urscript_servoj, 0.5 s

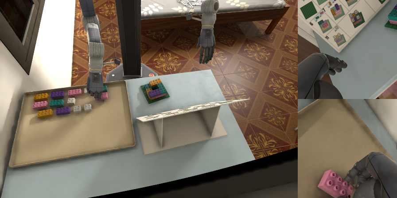R joints -11 11 -4 87 -16 -63 8, 520 -142 38, 2 -20 -98, 99 11 0, 14, tips 15 26 124, 16 66 125, 6 44 69, -10 41 61, -21 40 55. L joints 106 101 -136 117 35 -11 51, 303 411 132, 0 0 -100, -100 0 0, 96, tips 15 12 123, 21 -106 124, 4 -106 125, -12 -107 122, -28 -104 102. Torso joints 610. Base. Camera 1063 81 836, -55 4 -84, 2 100 4
servoj([-0.1871, 0.1947, -0.0738, 1.5169, -0.2740, -1.0963, 0.1373]) # right
rq_move(219) # right
set_thumb([0.015, 0.026, 0.124]) # right
set_index([0.016, 0.066, 0.125]) # right
set_middle([0.006, 0.044, 0.069]) # right
set_ring([-0.010, 0.041, 0.061]) # right
set_little([-0.021, 0.040, 0.055]) # right
servoj([1.8538, 1.7652, -2.3770, 2.0465, 0.6094, -0.1847, 0.8952]) # left
rq_move(0) # left
set_thumb([0.015, 0.012, 0.123]) # left
set_index([0.021, -0.106, 0.124]) # left
set_middle([0.004, -0.106, 0.125]) # left
set_ring([-0.012, -0.107, 0.122]) # left
set_little([-0.028, -0.104, 0.102]) # left
set_torso([0.610])
set_base([0.000, 0.000, 0.0000])

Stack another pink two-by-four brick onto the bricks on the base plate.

servoj([-0.1732, 0.2045, -0.0997, 1.6126, -0.0955, -1.1501, -0.1625]) # right
rq_move(255) # right
set_thumb([0.019, 0.058, 0.111]) # right
set_index([0.021, 0.033, 0.110]) # right
set_middle([0.006, 0.044, 0.064]) # right
set_ring([-0.010, 0.041, 0.058]) # right
set_little([-0.021, 0.041, 0.052]) # right
set_ring([-0.013, -0.107, 0.122]) # left
set_base([0.000, 0.000, -0.0004])
